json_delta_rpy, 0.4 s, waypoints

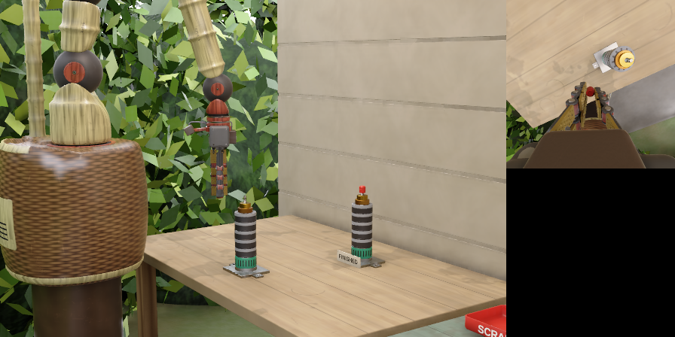R 358 -177 215, 0 1 -100, -44 -90 -1, 16. Base. Camera -653 -1913 581, 54 83 -15, 84 -54 -1

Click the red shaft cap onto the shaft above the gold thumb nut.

{"arm": {"position": {"x": 25.8, "y": -83.2, "z": 37.4}, "rotation": {"roll": -0.1, "pitch": 0.3, "yaw": -0.1}, "grip": 0.07}, "base": {"forward": 0.0, "left": 0.1, "turn_left": 0.0}}
